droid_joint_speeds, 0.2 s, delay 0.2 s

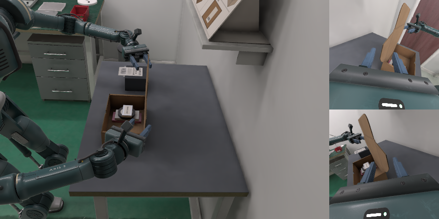R joints 40 48 -38 83 -49 48 -74, 577 -187 1002, 42 89 -17, 90 -43 -1, 49. L joints 48 53 -51 81 -37 47 -81, 579 195 1001, 41 -90 -17, -91 -41 0, 48. Torso joints 399. Base. Camera 585 -843 1605, 8 78 -63, 100 -3 8

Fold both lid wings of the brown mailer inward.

[-0.05, 0.14, -0.32, 0.61, -0.49, -1.03, 0.66, 0.61, 0.00, 0.14, -0.29, 0.66, -0.39, -1.08, 0.57, 0.62, 0.000, 0.000, 0.000, 0.00]
